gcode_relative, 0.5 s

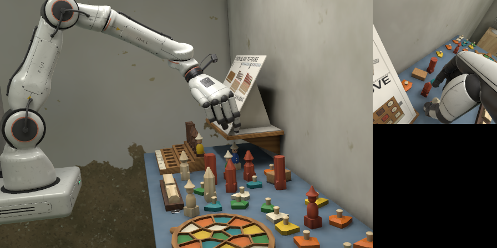R 699 80 175, 29 12 -95, 34 -94 -2, 26, tips 21 34 176, 21 100 178, 9 62 105, -14 57 93, -31 56 84. Base. Camera 398 -1310 433, 11 98 -17, 99 -12 -8

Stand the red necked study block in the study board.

G91 G1 X33.5 Y-53.7 Z-35.5 A0.4 B-3.0 C-6.4 S25.5
